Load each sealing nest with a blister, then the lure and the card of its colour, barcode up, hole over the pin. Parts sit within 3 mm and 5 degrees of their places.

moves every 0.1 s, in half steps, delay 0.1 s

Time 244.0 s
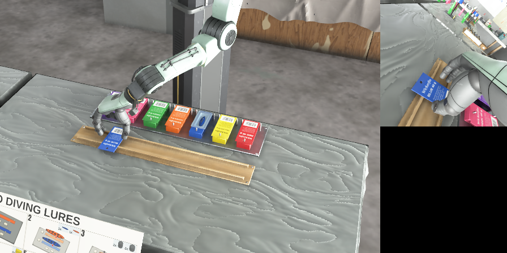C538 R441766585497600501405497532061t520516649i531596650m508596650r486549579e529704644

R501518498
R500518500
R499516502
R500514500
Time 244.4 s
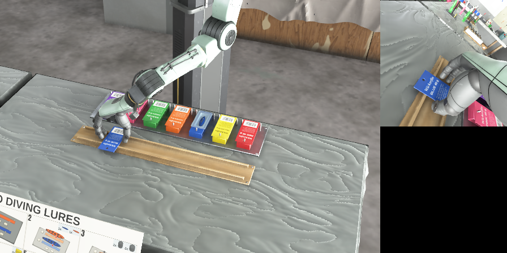C538 R441770585497600501405497532061t520516649i531596650m508596650r486549579e529704644

R500508500
hold
hold
R500500500500502500500t500504500i500497500m500497500
Rt500505500i500495500m500495500
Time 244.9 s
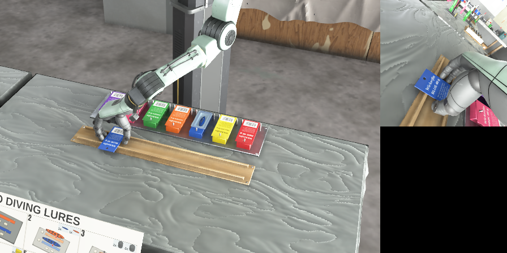C538 R441771585497600501405497532061t520516649i531596650m508596650r486549579e528703644

Rt500505500i500495500m500495500
Rt500501500i500499500m499500500
Rt500502500m500500499r500500499
Rr500500498
Rt500503500i500499500m500499500r500500497
